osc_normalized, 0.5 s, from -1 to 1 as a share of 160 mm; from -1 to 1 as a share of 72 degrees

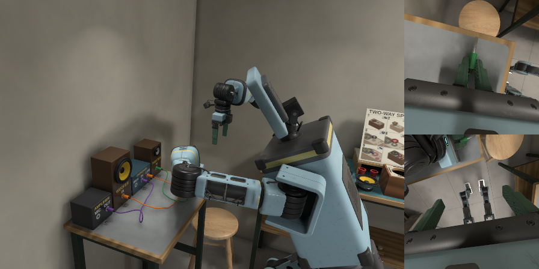R 430 -47 271, 0 0 -100, 0 -100 0, 110. L 537 -35 28, 4 -48 -88, -100 -8 0, 13. Camera 16 1095 742, 38 -86 -36, -90 -42 6

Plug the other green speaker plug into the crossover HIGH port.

[0.000, 0.000, 0.000, 0.000, 0.000, 0.000, -1.00, 0.144, 0.235, 0.246, 0.004, 0.004, 0.243, 1.00]
